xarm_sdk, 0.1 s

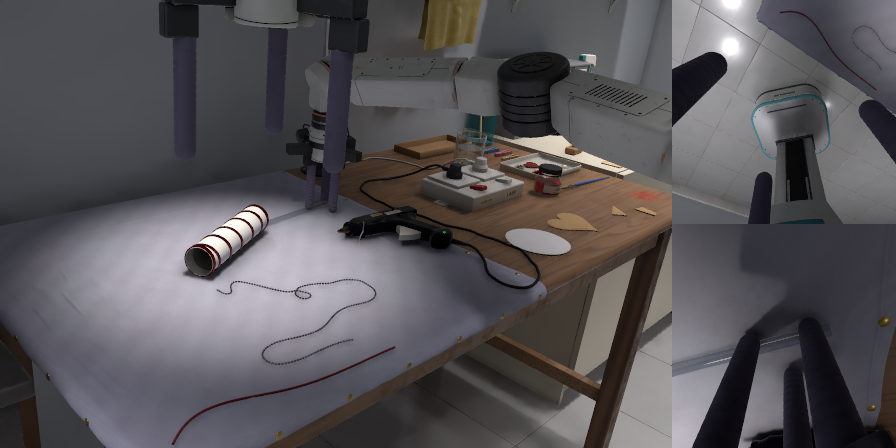R 568 -797 12, 0 0 -100, -12 -99 0, 38. L 606 -83 328, 0 0 -100, 0 -100 0, 116. Camera 545 446 475, -1 -93 -38, -100 -3 8
right.set_servo_cartesian([568.4, -797.5, 12.0, -180.0, 0.1, -7.1])
right.set_gripper_position(276)
left.set_servo_cartesian([605.6, -82.8, 328.1, -179.9, 0.1, 0.0])
left.set_gripper_position(850)

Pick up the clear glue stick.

right.set_servo_cartesian([568.1, -797.6, 9.2, -180.0, 0.3, -7.1])
right.set_gripper_position(0)
left.set_servo_cartesian([606.0, -83.2, 327.9, -179.9, 0.1, 0.0])
